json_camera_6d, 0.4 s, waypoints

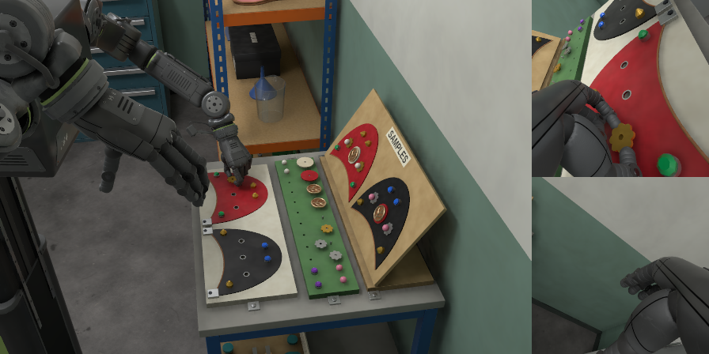R -119 8 620, 2 80 60, 100 1 -5, 81, tips 13 -10 103, 18 89 104, 3 90 105, -11 90 102, -24 88 86. L -82 13 1518, 2 80 60, -51 -50 69, 12, tips 14 -22 91, 15 -55 92, 5 -37 54, -8 -35 49, -18 -35 44. Base. Camera 923, -2 -80 -60
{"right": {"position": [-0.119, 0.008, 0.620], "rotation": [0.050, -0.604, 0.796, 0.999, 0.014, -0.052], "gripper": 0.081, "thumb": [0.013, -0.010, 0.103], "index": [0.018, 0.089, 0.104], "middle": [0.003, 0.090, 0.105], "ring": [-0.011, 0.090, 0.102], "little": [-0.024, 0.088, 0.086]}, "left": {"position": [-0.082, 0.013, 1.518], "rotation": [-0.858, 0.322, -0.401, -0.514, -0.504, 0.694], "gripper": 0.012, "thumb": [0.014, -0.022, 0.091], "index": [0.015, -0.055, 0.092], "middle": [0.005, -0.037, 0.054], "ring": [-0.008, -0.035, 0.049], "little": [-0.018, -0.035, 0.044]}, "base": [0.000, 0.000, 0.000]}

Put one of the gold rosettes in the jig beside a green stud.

{"right": {"position": [-0.118, 0.008, 0.620], "rotation": [0.050, -0.604, 0.795, 0.999, 0.014, -0.052], "gripper": 0.081, "thumb": [0.013, -0.010, 0.103], "index": [0.018, 0.089, 0.104], "middle": [0.003, 0.090, 0.105], "ring": [-0.011, 0.090, 0.102], "little": [-0.024, 0.088, 0.086]}, "left": {"position": [-0.082, 0.013, 1.518], "rotation": [-0.858, 0.322, -0.401, -0.514, -0.504, 0.695], "gripper": 0.011, "thumb": [0.014, -0.022, 0.091], "index": [0.015, -0.055, 0.092], "middle": [0.005, -0.037, 0.054], "ring": [-0.008, -0.035, 0.049], "little": [-0.018, -0.034, 0.044]}, "base": [0.000, 0.000, 0.000]}
